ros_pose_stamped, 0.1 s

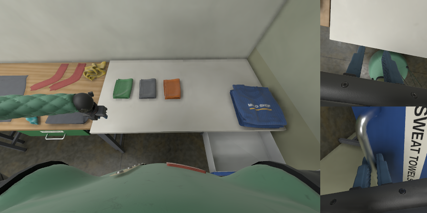R 157 -577 704, 80 -25 -55, 57 1 82, 12. L 476 343 992, 17 0 -99, 0 -100 0, 32. Base. Head 0 58. Camera 125 -1 1674, 53 0 -85, 0 -100 0
right_pose: {position: {x: 0.1568, y: -0.5767, z: 0.7039}, orientation: {x: 0.659, y: 0.582, z: 0.245, w: 0.408}}
right_gripper: {position: 0.0118}
left_pose: {position: {x: 0.4757, y: 0.3429, z: 0.9923}, orientation: {x: -0.996, y: 0.001, z: -0.086, w: 0.000}}
left_gripper: {position: 0.0322}
base: {forward: 0.0000, left: 0.0000, turn_left: 0.000}
head: {pan: 0.001, tilt: 1.013}

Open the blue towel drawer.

right_pose: {position: {x: 0.1485, y: -0.5761, z: 0.7038}, orientation: {x: 0.663, y: 0.581, z: 0.245, w: 0.404}}
right_gripper: {position: 0.0000}
left_pose: {position: {x: 0.4756, y: 0.3428, z: 0.9924}, orientation: {x: -0.996, y: 0.001, z: -0.086, w: 0.000}}
base: {forward: 0.0001, left: 0.0000, turn_left: 0.001}
head: {pan: 0.002, tilt: 1.013}
